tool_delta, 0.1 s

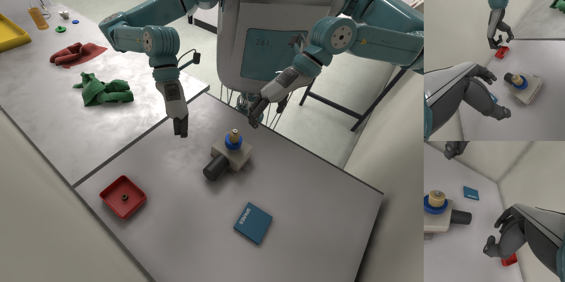R -70 451 386, 0 100 0, 24 0 -97, 14, tips 17 27 106, 17 67 108, 7 43 75. L 160 404 400, 0 100 0, 84 0 54, 76, tips 16 -1 124, 24 -93 125, 6 -92 125. Base. Camera 622, 3 79 61, 100 -3 0

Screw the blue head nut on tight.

done
